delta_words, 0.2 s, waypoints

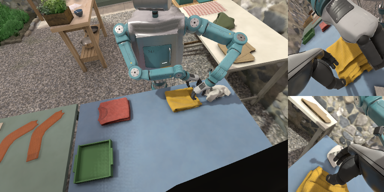R 273 849 707, 14 99 1, 99 -14 7, 45, tips 15 16 124, 21 77 125, 4 75 125. L 289 849 604, 13 99 4, 96 -14 25, 45, tips 15 -16 124, 21 -78 125, 4 -75 125. Base. Camera 938, -10 80 60, 99 12 0

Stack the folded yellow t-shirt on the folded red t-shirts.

R left 67 up 5 near 5 cw 1 close 9t500508499i500493500m500497499 L left 63 up 5 near 20 ccw 1 close 6t500496500i500505500m500501500 B500500500
